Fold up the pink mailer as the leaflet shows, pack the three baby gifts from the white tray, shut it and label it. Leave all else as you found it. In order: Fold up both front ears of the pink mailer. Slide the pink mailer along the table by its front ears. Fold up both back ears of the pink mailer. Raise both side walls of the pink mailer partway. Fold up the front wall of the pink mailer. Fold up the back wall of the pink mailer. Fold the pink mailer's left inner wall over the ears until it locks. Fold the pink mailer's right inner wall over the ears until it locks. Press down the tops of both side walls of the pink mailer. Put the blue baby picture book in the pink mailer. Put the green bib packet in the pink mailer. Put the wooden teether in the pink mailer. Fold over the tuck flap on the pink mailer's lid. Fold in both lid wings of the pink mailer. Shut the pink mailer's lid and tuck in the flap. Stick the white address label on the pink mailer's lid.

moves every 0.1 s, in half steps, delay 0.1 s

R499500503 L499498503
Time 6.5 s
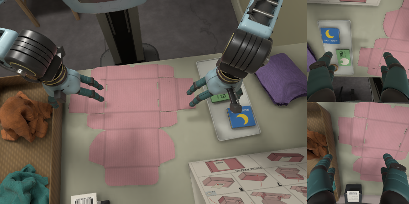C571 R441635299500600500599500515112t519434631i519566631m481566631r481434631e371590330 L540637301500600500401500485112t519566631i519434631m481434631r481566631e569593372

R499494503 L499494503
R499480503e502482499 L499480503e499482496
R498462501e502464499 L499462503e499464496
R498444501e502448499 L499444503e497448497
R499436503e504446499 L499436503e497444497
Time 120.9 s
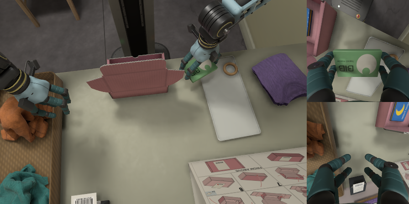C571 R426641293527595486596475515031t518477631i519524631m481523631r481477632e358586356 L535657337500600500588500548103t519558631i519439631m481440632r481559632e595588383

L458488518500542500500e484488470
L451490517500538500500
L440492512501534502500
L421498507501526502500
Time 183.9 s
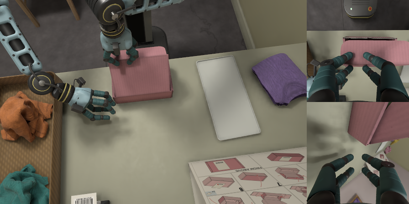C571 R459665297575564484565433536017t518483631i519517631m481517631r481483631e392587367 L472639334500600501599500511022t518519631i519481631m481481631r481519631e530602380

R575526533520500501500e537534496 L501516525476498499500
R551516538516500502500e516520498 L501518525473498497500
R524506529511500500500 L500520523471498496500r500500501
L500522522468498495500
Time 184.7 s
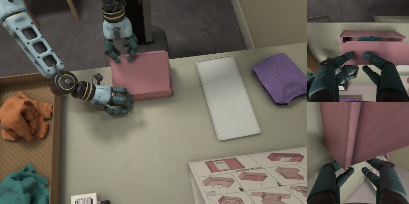C571 R472669304575566492565429528017t518483631i519517631m481517631r481483631e398593366 L471645340504594466599500513021t519519631i519482631m481481631r481519631e540605382

L501522513455500496500
Ri500501500 L501522513455500496500
L500522511455500496500
L500522511457500495500
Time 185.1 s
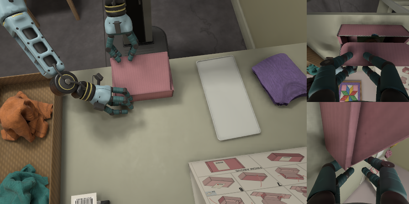C571 R472669304575566492565429528017t518483631i519517631m481517631r481483631e398593366 L471648341507582444599500513021t518519631i519481631m481481631r481519631e543607383

L498524511460500496500t501500501
L498524511464500497500
L498526511471500498500
L500526511480500497500
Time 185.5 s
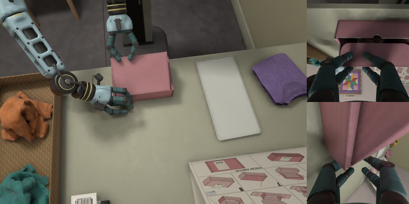C571 R472669304575566492565429528017t518483631i519517631m481517631r481483631e398593366 L471651343509567427599500512021t519519631i519481631m481481631r481519631e542609384

L500526511487500499500e493508503
L502524510
L501518508t499501499m500501500
hold
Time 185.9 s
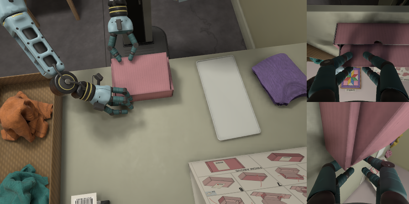C571 R472669304575566492565429528017t518483631i519517631m481517631r481483631e398593366 L471655345509561422599500512022t519519632i519481631m481481631r481519631e541611384

hold
Lr500501500
Ri500502501
hold
Rt500497500i500505501m500503500r500497500 L503500501506498500500t500499501
Ri500505500 L503502503520498501500
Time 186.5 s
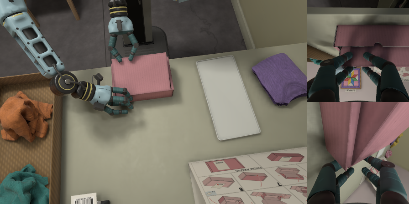C571 R472669304575566492565429528018t518483631i519518631m481517631r481483631e398593366 L471656345509562422599500512023t518520631i519481631m481481631r481519631e541612385

Ri500505500 L504502505531498503500i500499500r500501500
L504504505538500504500
R494478496 L504506505538500504500i500500499
R478444483498500501500e481478505 L503510507536500505500i500501500
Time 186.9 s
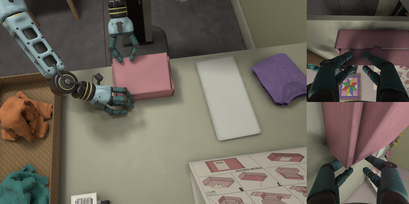C571 R472669304575566492565429528026t518480631i519522631m481520631r481480631e398593366 L471657346509574434599500513022t518519632i519480631m481481631r481519631e542611385

R470426473492498501500i500499500 L503514507534500504500i500501500m500499501
R471436470482496503500i500498500 L501520508529500504500m500499500
R482462475472494505500 L500522506525500503500
R491488478464492506500 L500524504520500503500m500499500
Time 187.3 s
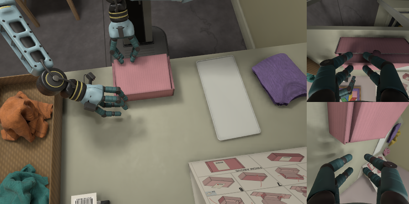C571 R467659299575566489565432533025t518480631i519521631m481520631r481480631e395589366 L471660347507586449599500513021t518519632i519481631m481481631r481519631e543612385

R496504478459490505500 L501524504516500502500
R498512479455490507500 L501524504514500503500
R496512478454490509500 L501520504511500502500r500500501
R496510480455492511500 Lr500500501
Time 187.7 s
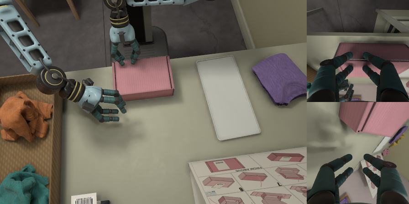C571 R466660295574564478565443551024t518480631i519521631m481520631r481480631e392590367 L471664347505590457599500513021t518519632i519481631m481481631r481519631e543614386

R495508481456492513500
R495508481456492513500 L501502502
R493508481456492515500 Lr500501500
R493506481457492517500
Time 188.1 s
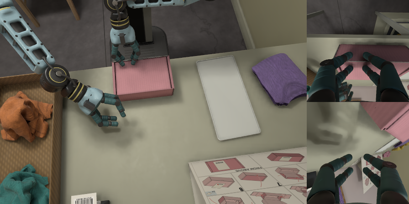C571 R466661291571561465565463567024t518480631i519521631m481520631r481480631e390592368 L471665348505591460599500513021t518519632i519481631m481481631r481519631e543614386

R489504483458494518500
R489504483458494518500
R487502484457494521500 L501478502506500500500
R485502484459494522500 L500434504516500502500
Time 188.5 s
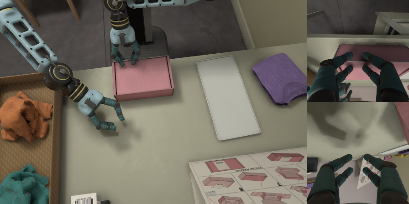C571 R464662287567558453564488576024t518480631i519521631m481520631r481480631e388594368 L471665348505591460599500513021t518519632i519481631m481481631r481519631e543614386

R483498485460496524500 L502400506524504501500e500456483
R483498485460496524500 L508396503526510501500r500499500e502450482
R482496488461498526500 L514418497521520498500
R480496488461498528500 L524450489516530496500
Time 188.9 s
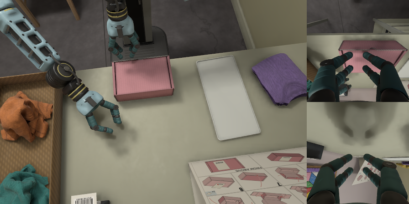C571 R461662284561554442562514577024t518480631i519521631m481520631r481480631e387594369 L472651348503596471600500510021t518519632i519481631m481481631r481519631e543609384

R480494488462498530500 L530474482510540494500
R479494489465498531500 L533488479507544495500
R479492489465500531500e515478494 L534492478506546493500
R477492490465500533500e515482494 L534494478506546493500r500501500
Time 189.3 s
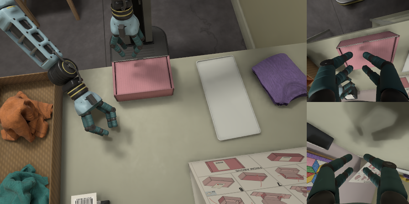C571 R457662281553549431556541572024t518480631i519521631m481520631r481480631e388591368 L476646345500597477599497487021t518519632i519481631m481481631r481519631e546605384

R473492491468502534500e511486496 L534496478506546493500
R473488491468502534500e509488496 L532496477506546493500
R472488494471502535500e509492495 L532496477506548493500
R470488494471502537500e507492497 L532496477504548494500e511490502
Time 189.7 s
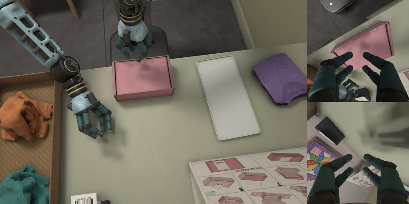C571 R452660279544544422546564562024t518480631i519521631m481520631r481480631e389588368 L482646342498598481592494461021t518519632i519481631m481481631r481519631e551603385

R468486495472504539500e506492498 L533496479504546494500e517490504
R467486498472506539500e502498499 L533494479504546494500
R467484498475506540500e502498499 L534494478506546493500
R466484500477506539500e498498501 L534494476506546493500
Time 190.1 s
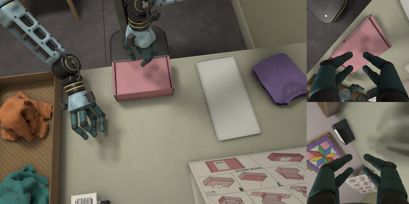C571 R447658277534538414532581549024t518480631i519521631m481520631r481480631e390586368 L487645338497599485578493438021t518519632i519481631m481481631r481519631e553601385

R466484500477506541500e498500501 L533496479506546493500
R465484503477508541500e498502501 L532496477506546493500
R463484504480508542500e496502501 L533496479506548493500
R464482506482510541500e491506504 L532494477506546493500
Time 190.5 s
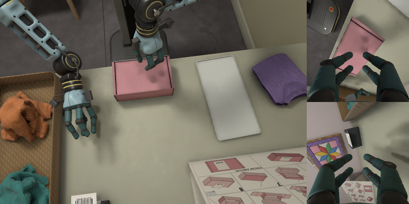C571 R441655277522533408513593536024t518480631i519521631m481520631r481480631e389585368 L493644334497599490558494419021t518519632i519481631m481481631r481519631e555599386

R469484503485508534500e493506503 L533494479504546494500
R482490503489506521500e498508501 L533494479504546494500
R493494503 L533496479504548494500
L532496477506548493500
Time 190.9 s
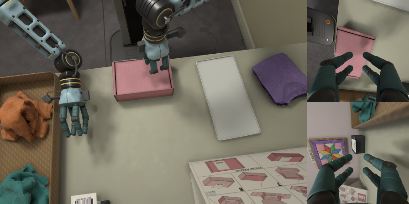C571 R436653277513528405497596528024t518480631i519521631m481520631r481480631e387586368 L498644330498600494534495406021t518519632i519481631m481481631r481519631e555597385

L527496481504538494500
hold
L506498498499510498500
hold
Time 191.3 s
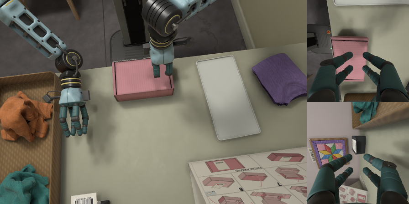C571 R436653277512527405497596527024t518480631i519521631m481520631r481480631e387586368 L502643327500600497514497401021t518519632i519481631m481481631r481519631e554595385

hold
L501498504
hold
hold
B501500500
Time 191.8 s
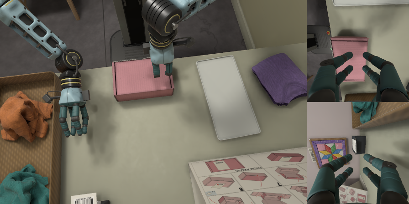C571 R436653277512527405497596527024t518480631i519521631m481520631r481480631e387586368 L502643327500600497513497401021t518519632i519481631m481481631r481519631e554595385

B506500500
B517501500
B529502500
B539503500
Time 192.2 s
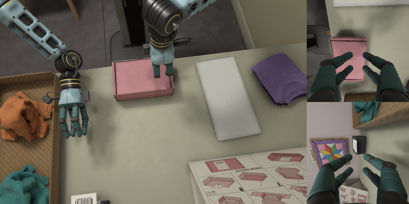C571 R436652275512527404497596527024t518480631i519521631m481520631r481480631e388586366 L502643325500600496513496401021t518519632i519481631m481481631r481519631e555595382

B545504500
B548504500
B546504500
L500496506 B541503500
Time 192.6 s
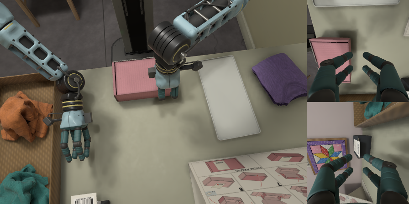C571 R440653257512527405497596527024t518480631i519521631m481520631r481480631e392586348 L506644306500600497513497401021t518519632i519481631m481481631r481519631e558595365

B533502500
B522501500
R498496505500500500500
hold
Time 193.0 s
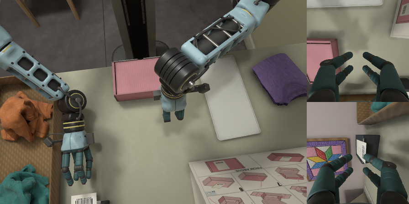C571 R443654242512528405497596527024t518480631i519521631m481520631r481480631e394586334 L509644292500600497513497401021t518519632i519481631m481481631r481519631e561595351

hold
hold
hold
hold
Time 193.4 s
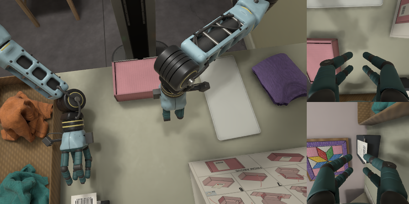C571 R442652244512527405497596527024t518480631i519521631m481520631r481480631e394586334 L509643294500600496513496401021t518519632i519481631m481481631r481519631e561595351

hold
hold
hold
hold
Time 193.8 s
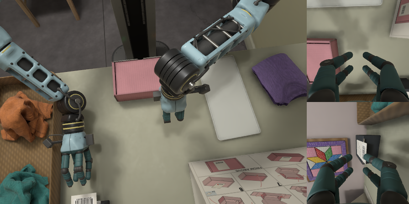C571 R442653243512528405497596527024t518480631i519521631m481520631r481480631e394586334 L509643293500600497513497401021t518519632i519481631m481481631r481519631e561595351

hold
R502524489e507536497 Lt500498500i500501500m500501500r500499500e497498499
R501548476e516566496 Lt500494498i500507498m500507498r500492498
R501560465e521582498 Lt500498500i500503500m500503500r500497500
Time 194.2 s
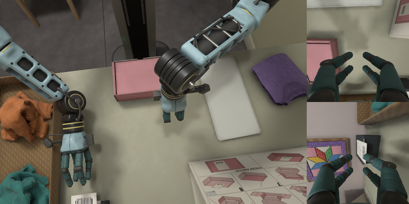C571 R442654242512527405497596527024t518480631i519521631m481520631r481480631e394587334 L509643293500600497513497401021t518518632i519481631m481481631r481519631e561595351

R500552461e524574501 Lt500494498i500509497m500508497r500492497
R500534461e526562501 Lt500501501i500499501m500499501r500501501
R503518463e530546499
R502506467 Lt500503501
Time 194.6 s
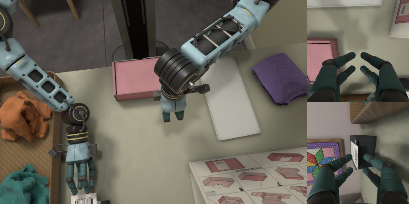C571 R443663236512528405497596528024t518480631i519521631m481520631r481480631e398599334 L509643292500600496513496401009t518513630i519487630m481487630r481513630e561595351

R504500471
R502498482
hold
hold
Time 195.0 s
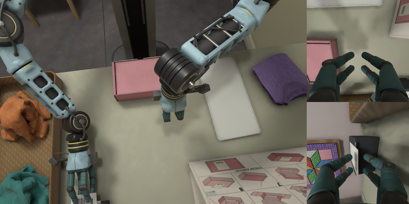C571 R443664230512528405497596527024t518480631i519521631m481520631r481480631e401603334 L509643293500600496513496401016t518516631i519484631m481484631r481516631e561595351

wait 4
R499498503
hold
hold
Rt500504500i500494500m500495500r500506500
hold
Rt500504500i500494500m500495500
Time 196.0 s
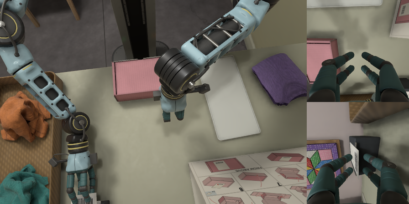C571 R443664230512528405497596527023t518481631i519520631m481519631r481481631e402603334 L509643293500600496513496401016t518516631i519484631m481484631r481516631e561595351

Rt500504500i500494500m500495500r500506500
Rt500504500i500494500m500495500r500506500
Rt500504500i500494500m500495500r500506500
Rt500504500i500494499m500495500r500506499
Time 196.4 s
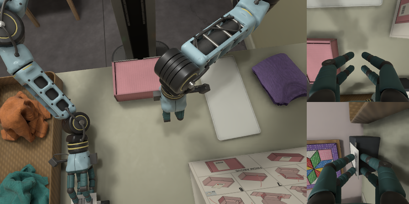C571 R443664230512528405497596527010t518486631i519512632m481513631r481488631e402603334 L509643293500600496513497401016t518516631i519484631m481484631r481516631e561595351

Rt500504500i500494499m500495500r500506499
Rt500504500i500495500m500495500r500501500
Rt500504500m500495500
Rt500501499i500498499m500498499r500504498
